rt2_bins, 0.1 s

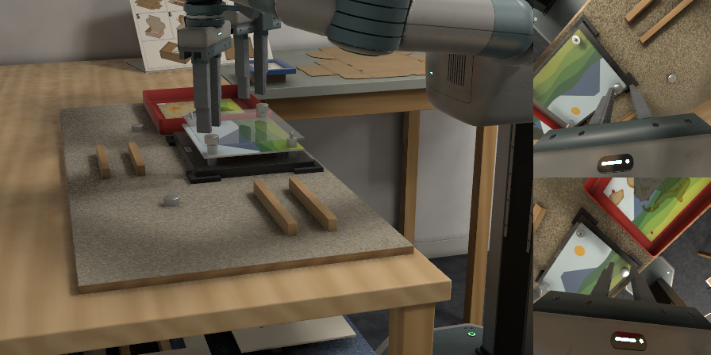R 501 -106 109, 0 0 -100, -83 -55 0, 37. L 633 119 108, 0 0 -100, 51 86 0, 37. Base. Camera 882 1459 452, -24 -92 -31, -97 26 -1

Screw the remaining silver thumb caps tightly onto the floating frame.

0 140 122 127 128 128 163 180 133 135 127 128 128 157 182 128 128 128
